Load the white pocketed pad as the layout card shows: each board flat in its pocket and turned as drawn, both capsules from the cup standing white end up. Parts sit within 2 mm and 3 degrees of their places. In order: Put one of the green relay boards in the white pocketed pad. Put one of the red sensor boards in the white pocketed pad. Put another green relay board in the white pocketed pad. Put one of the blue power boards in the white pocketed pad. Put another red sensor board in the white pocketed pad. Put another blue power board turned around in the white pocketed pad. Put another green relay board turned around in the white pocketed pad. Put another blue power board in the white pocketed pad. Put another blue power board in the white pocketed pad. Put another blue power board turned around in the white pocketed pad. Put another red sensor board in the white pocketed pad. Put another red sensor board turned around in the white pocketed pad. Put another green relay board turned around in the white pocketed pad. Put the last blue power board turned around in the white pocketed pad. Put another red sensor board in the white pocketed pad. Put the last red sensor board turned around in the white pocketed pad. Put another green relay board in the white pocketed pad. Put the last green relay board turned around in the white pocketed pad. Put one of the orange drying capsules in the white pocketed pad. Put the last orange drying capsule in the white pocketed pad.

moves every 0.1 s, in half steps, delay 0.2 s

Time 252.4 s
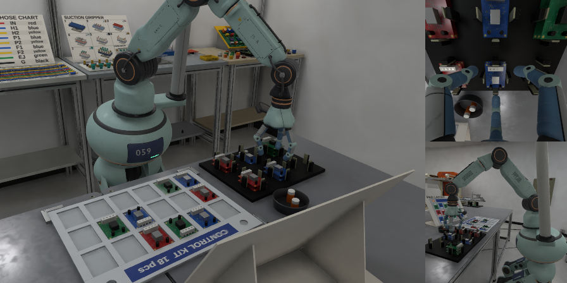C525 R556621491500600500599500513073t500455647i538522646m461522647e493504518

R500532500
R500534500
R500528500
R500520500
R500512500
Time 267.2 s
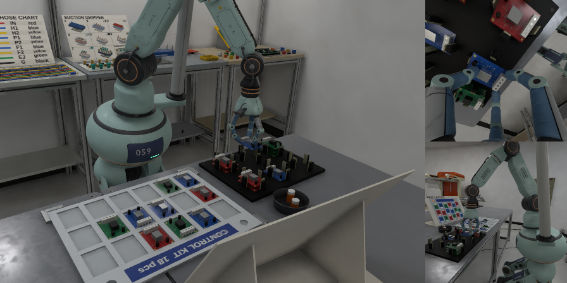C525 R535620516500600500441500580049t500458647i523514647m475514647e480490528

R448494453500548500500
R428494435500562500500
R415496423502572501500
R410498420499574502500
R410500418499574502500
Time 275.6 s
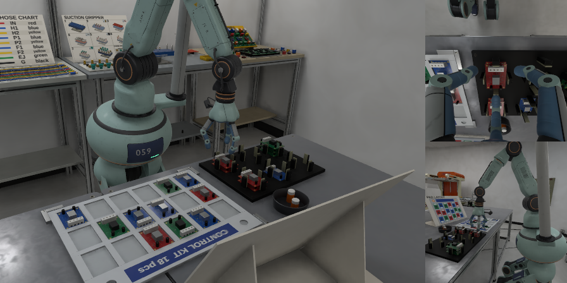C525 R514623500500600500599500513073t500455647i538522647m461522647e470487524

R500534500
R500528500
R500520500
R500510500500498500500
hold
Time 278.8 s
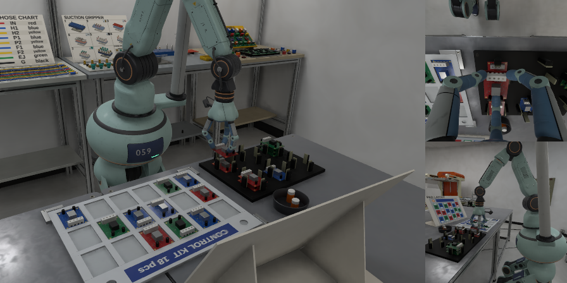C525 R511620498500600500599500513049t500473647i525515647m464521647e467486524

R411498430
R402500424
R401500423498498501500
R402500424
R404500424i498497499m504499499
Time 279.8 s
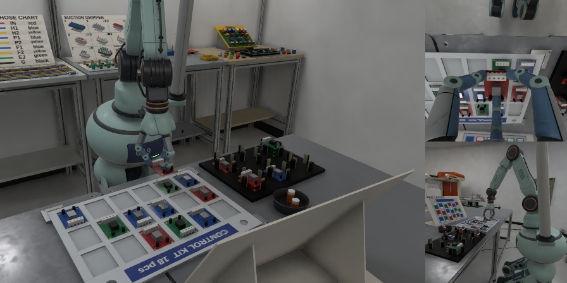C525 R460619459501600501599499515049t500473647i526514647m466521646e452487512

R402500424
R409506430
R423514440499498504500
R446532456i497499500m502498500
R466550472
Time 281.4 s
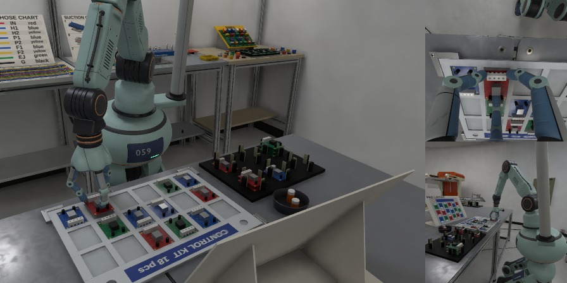C525 R430633437500600499599500515049t500473647i525515647m465521647e441501490

R500514500
R500512500
hold
R500502500
hold
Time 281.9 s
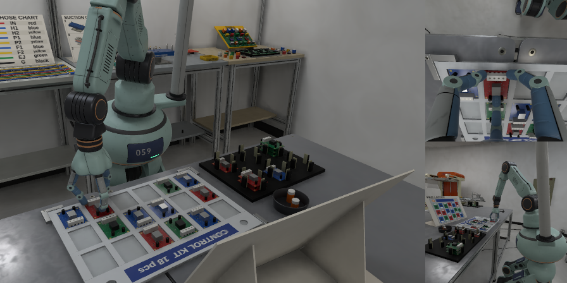C525 R430636437500600500599500515049t500473647i525515647m465521647e441502488

hold
Rt500501500i498499500m501499500
Rt500501500i500500501m501500500
R500502500500502500500t500498500i502501500m498501500
Rt500496500i504502500m496502500
Rt500485499i512507499m490505500
Rt500484499i517510499m490505500
Rt500489499i517510499m496502500
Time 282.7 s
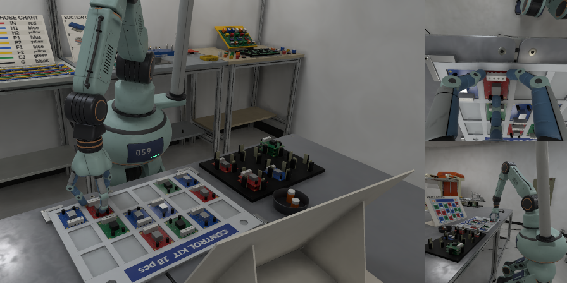C525 R430636437500600500599500514059t500466647i528516647m461523647e441503488

Rt500496500i512507499m502499500
R500498500i507504499m506496500
R500494500i498499500
R501478502500498500500i494497501
R505456505500494500500
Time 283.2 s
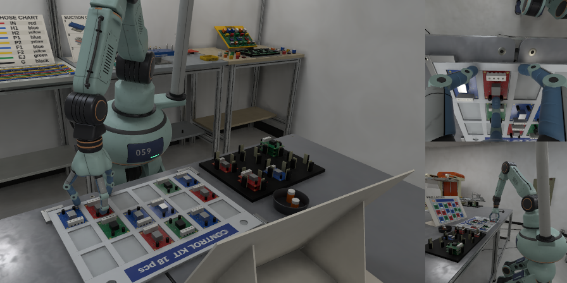C525 R430635437500600500599500514079t500455647i545526646m460523647e441502488

R519440513500484500500i496498501
R540434529500468500500
R560446547502452501500
R580468563502438501500
R591486570500432500500
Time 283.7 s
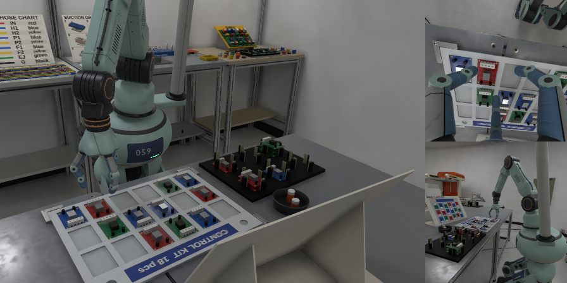C525 R441620445500600500590500543074t500455647i539523647m461522647e445492501

R594496573500430500500
R598500576502426499500
R598500576502428499500
R599500577501428498500
R598500576501428498500
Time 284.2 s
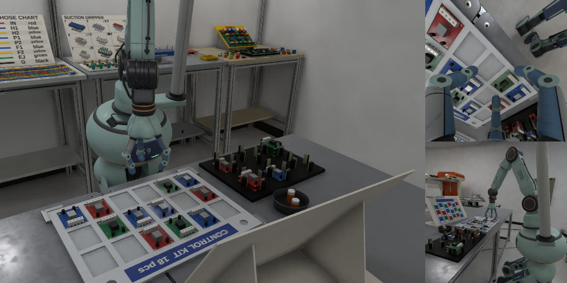C525 R467619465499600500543501590073t500455647i539523647m461522647e453486514

R598502576502428501500
R598500574502428501500
R598500576502428499500
R598502576503430497500
R596502574501434498500
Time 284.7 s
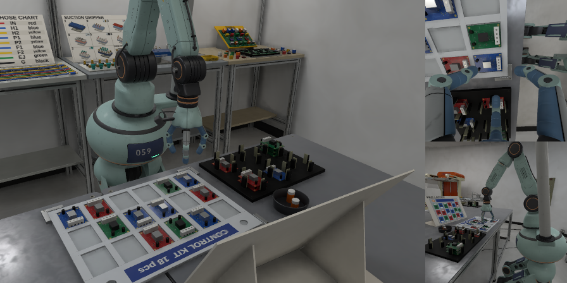C525 R491619483499600499483500598073t500455647i539523647m461522647e460484522

R591502570501442498500
R576504558502456499500
R550506538502476499500
R529506522502490499500
R512502508
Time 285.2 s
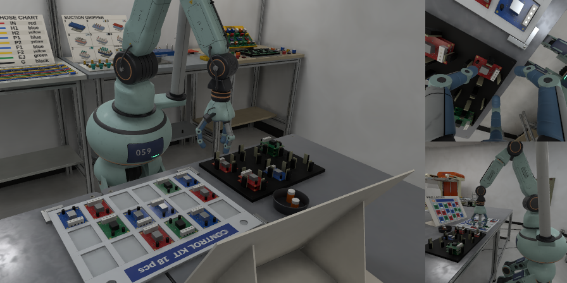C525 R513620499499600499440500580073t500455647i538523647m461522647e468486525

R504502501501500498500
hold
R500500500
hold
hold
R500502500
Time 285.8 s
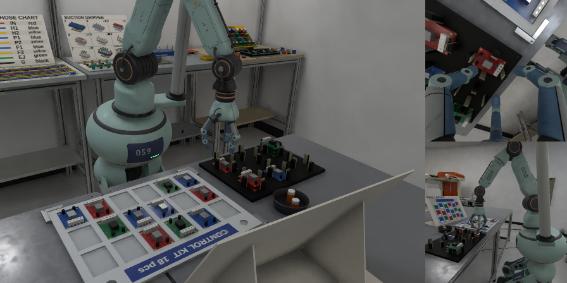C525 R514620500500600500439500579073t500455647i538523647m461522647e469486525

R498506499
R499514498
R499524498
R500532500
R500538500
R500540500
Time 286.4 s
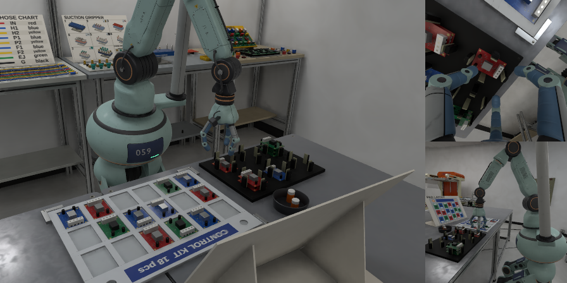C525 R514625500500600500439500579073t500455647i538523647m461522647e472489522

R500536500
R500524500
R500516500
R500508500
hold
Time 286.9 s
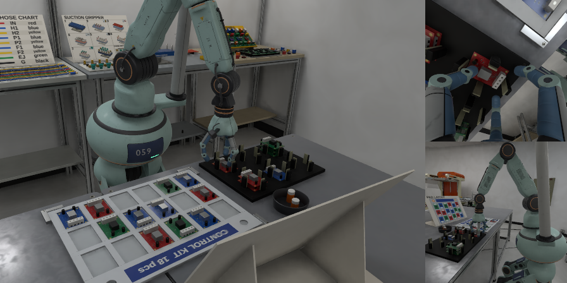C525 R514633500500600500439500579073t500455647i538523647m461522647e478493519

hold
Rt500505500i496497500m505498500
hold
Rt500505500i495497500m505498500
Rt500501500i495497500m505497500
Rt500499500i495497500m505497500
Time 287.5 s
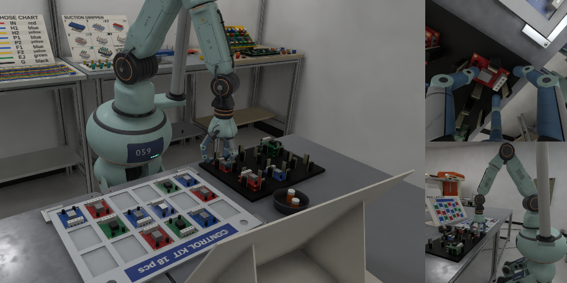C525 R514633500500600500439500579065t500459647i535520647m465520647e478493518

Ri495497500m505497500
Ri495497500m505497500
Rt500501500i495497500m505497500
Ri495497500m505497500
Ri495497500m505497500
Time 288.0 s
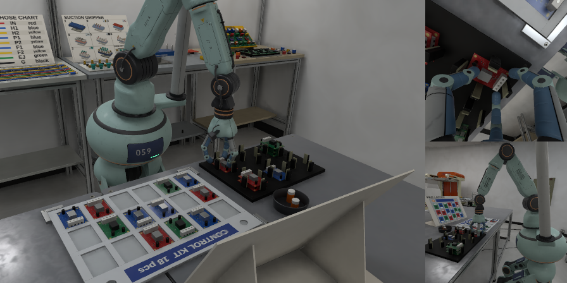C525 R514633500500600500439500579054t500458647i527516647m473516647e478493518

Ri495497500m505497500
Ri499499499m501499499
Rt500503499i497499498m503498498
hold
hold
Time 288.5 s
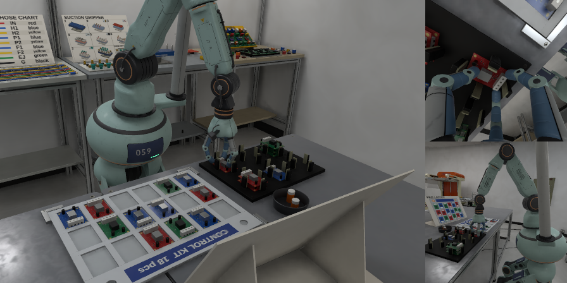C525 R514633500500600500439500579049t500459647i524514646m475514647e478493519

R500496500
R500482500
R500462500
R500448500
R500446500
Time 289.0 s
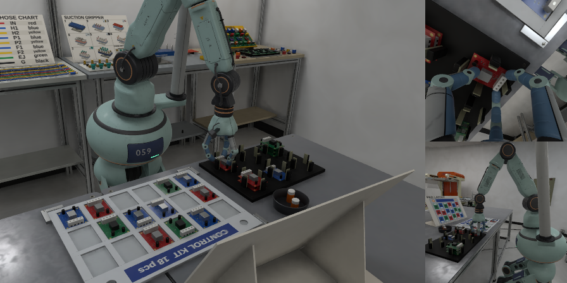C525 R514628500500600500439500579049t500459646i524514646m475514647e475491520

R500458500
R500478500
R500492500
hold
hold
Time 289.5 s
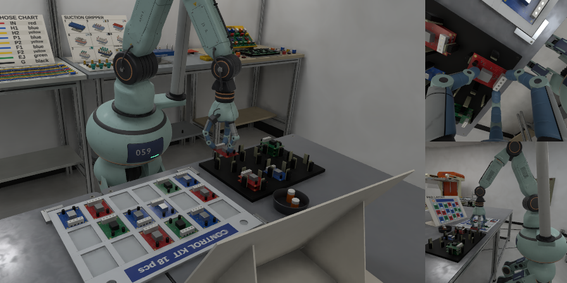C525 R514620500500600500439500579049t500459646i524514646m475514646e469486524

R499500496500508500500
R496498491500518500500
R492496477500540500500
R487494463500564500500
R480496451500584500500
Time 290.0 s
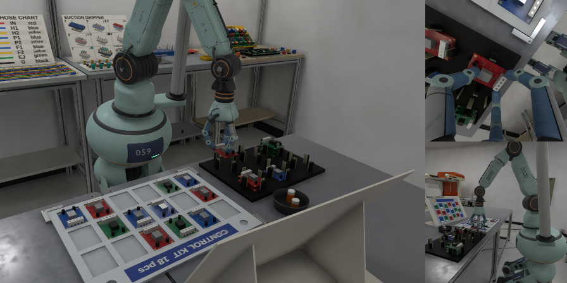C525 R513620498500600500453500588049t500459646i524514646m475514646e468486524

R476498442500598500500
R475498437500600500500
R476498436500602500500
R476500436500602500500
R474500435500604500500
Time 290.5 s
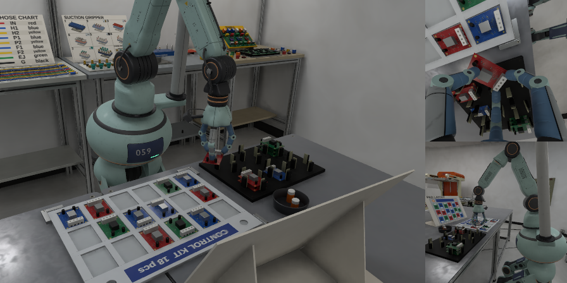C525 R506619480500600500548500588049t500459646i524514646m475514646e467488519

R474500435500602500500
R475500437500600500500
R476500436500602500500
R476500436500602500500
R475500437499602502500
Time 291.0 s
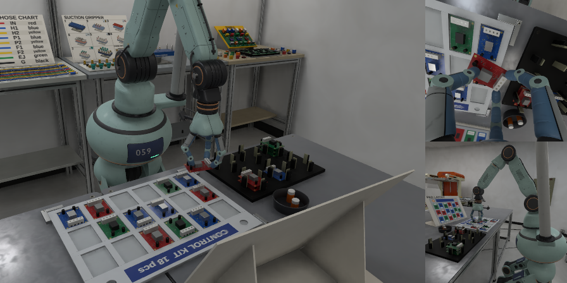C525 R499619463500600501600499509049t500459646i524514646m475514646e466491511

R476500436499602502500
R475500437498596499500
R477504440498586499500
R480516451500564500500
R487532465500538500500
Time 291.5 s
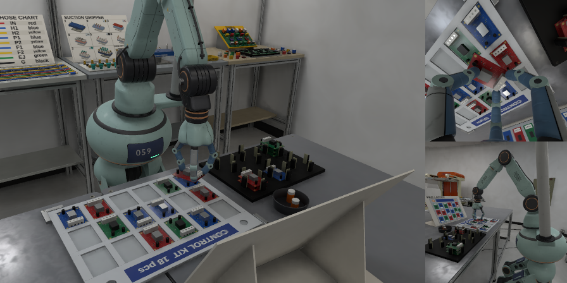C525 R492620446500600500570500429049t500459646i524514646m475514646e465495503

R494548478498520499500
R496554491
R499542498
R500526500
R500510500
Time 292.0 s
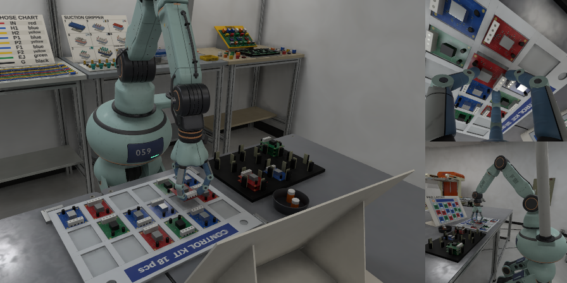C525 R491631442500600500560500420049t500459646i524514646m475514646e467503495

hold
hold
R500502500
R501504498
R501508498
R499512498
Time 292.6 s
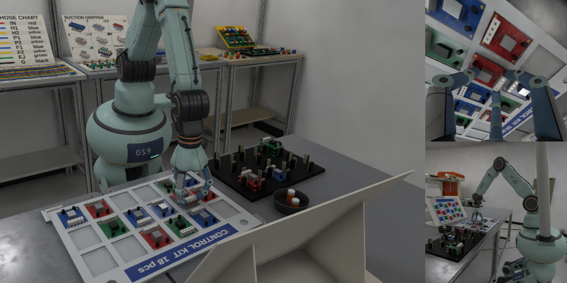C525 R491633442500600500561500421049t500459646i524514646m475514646e467504494

R499514498
R500512500
R500508500
R500504500
R500500500500502500500
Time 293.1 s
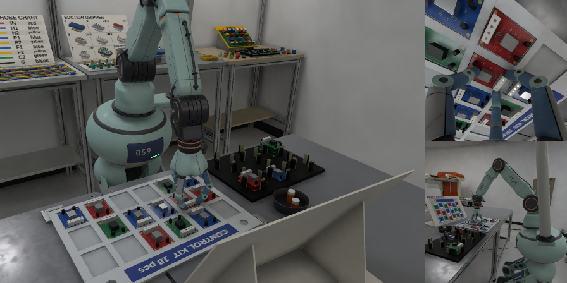C525 R491636442500600500561500421049t500459646i524514646m475514646e468505492

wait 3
Rt500501500i499499500m502499500
Rt500501500i499500500m501500500
Rt500498500i502501500m498501500
Rt500495500i504502500m496502500
Rt500490500i514508500m486508500
Rt500494500
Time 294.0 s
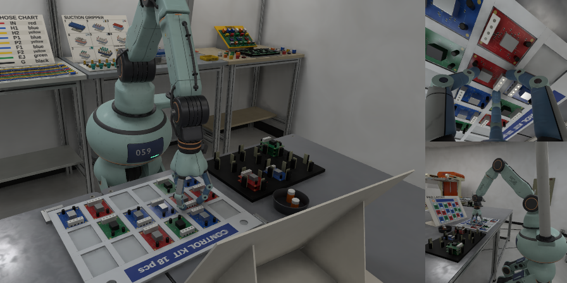C525 R491636442500600500560500420053t500457646i526515646m473516647e468505492

Rt500501500m491505500
Rt500505500
Rt500504500i501501500
R500494500
R501478502
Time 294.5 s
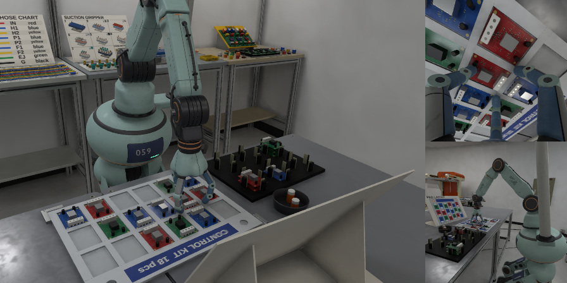C525 R491636442500600500560500420073t500455646i539522647m462522647e468505492

R503458505500502500500
R513442520500506500500
R529434539500514500500
R545444562502522501500
R559466582502530501500
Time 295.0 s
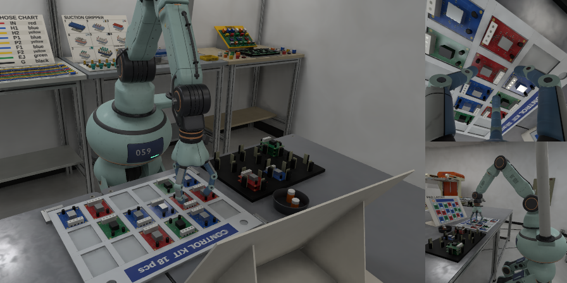C525 R493626445500600499557499418073t500456646i538522647m461522647e466498501

R568486595502534501500
R571496598502532499500
R572500600502532499500
R572500600502534499500
R571500598501534498500
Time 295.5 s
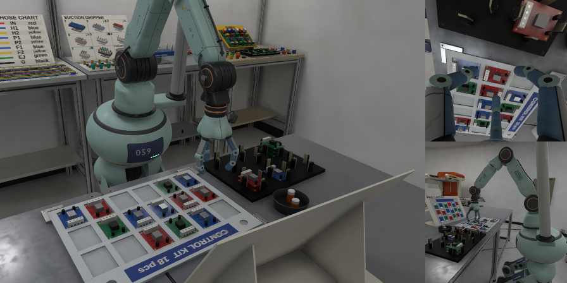C525 R510619468500600500531500405073t500456646i538522647m461522647e471492513

R570502600501534498500
R572500600502534499500
R574500601502534499500
R571502598502532499500
R572502600502532499500
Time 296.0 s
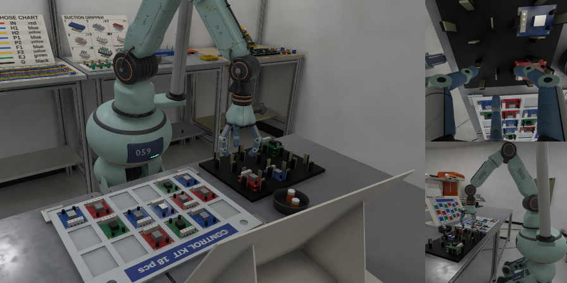C525 R530619495500600499500499400073t500456646i538522647m461522647e478492522

R572500600502534499500
R571500598502532499500
R567502591502528499500
R556506577502522499500
R541508557502514499500
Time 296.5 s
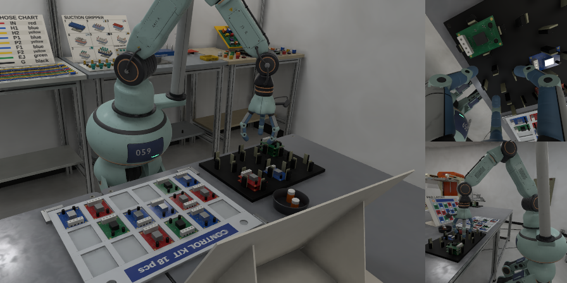C525 R552619524500600499467499406073t500456646i538522647m461522647e490496531

R523506531
R509504513
R503502503
R502502501500500500500
hold
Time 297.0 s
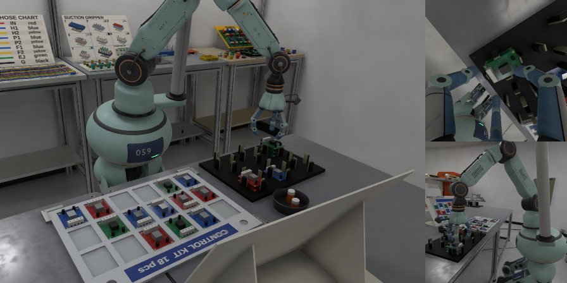C525 R558620533500600500461500408073t500456646i538522647m461522647e494498534

hold
hold
R500502500
R500506500
R500514500
R498522499
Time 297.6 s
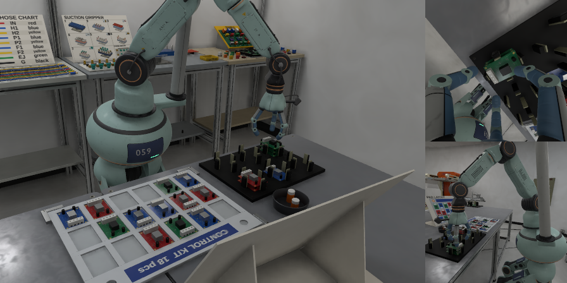C525 R558621533500600500461500408073t500456646i538522647m461522647e495499534

R500524500
R500520500
R500512500
hold
hold
